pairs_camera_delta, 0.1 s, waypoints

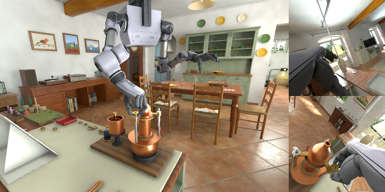R -36 66 564, 0 97 24, 99 3 -16, 21, tips 14 27 125, 22 65 126, 5 62 126, -11 40 66, -27 38 59. L 407 -193 902, 10 86 -51, -46 49 74, 96, tips 15 12 123, 26 -105 124, 5 -106 125, -16 -106 122, -40 -102 103. Base. Camera 467, -1 -97 -25

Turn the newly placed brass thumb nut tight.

R: position x=+0 y=+1 z=+3 rotation rx=+0.3 ry=+17.8 rz=+4.2 grip=-15 thumb thumb_x=+1 thumb_y=-1 thumb_z=+0 index index_x=+0 index_y=+0 index_z=+0 middle middle_x=+0 middle_y=-4 middle_z=+0 ring ring_x=+0 ring_y=+0 ring_z=-1 little little_x=+0 little_y=+0 little_z=-1 | L: position x=+0 y=+0 z=+1 rotation rx=+0.0 ry=+0.3 rz=-0.2 | base forward=+0 left=+0 turn_left=+0.0
